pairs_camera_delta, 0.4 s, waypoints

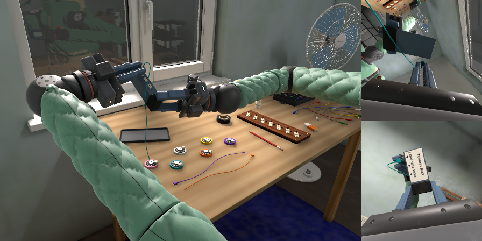R -58 -48 682, -91 7 -42, -34 46 82, 45. L -102 -125 648, 76 -37 53, -55 -81 22, 9. Camera 1223, 2 -91 -42

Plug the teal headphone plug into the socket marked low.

R: position x=+1 y=+0 z=+0 rotation rx=+0.0 ry=-0.1 rz=+0.1 grip=-10 | L: position x=+0 y=+2 z=+8 rotation rx=+0.1 ry=+0.2 rz=-0.3 grip=-9
